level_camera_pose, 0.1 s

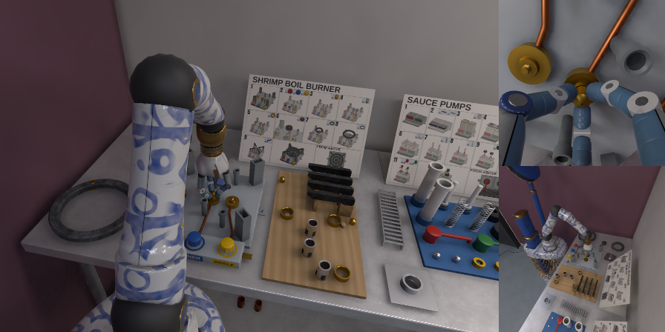R -70 651 683, 0 100 0, -97 0 22, 12, tips 0 -14 145, 12 6 146, -12 7 145. Base. Camera 701, 4 62 78, 100 -6 0
R483663421500600500403500522012t500500500i500500500m500500500 B500500500

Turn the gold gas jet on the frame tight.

R483662421500600500427500568000t500511494i484492491m513492492
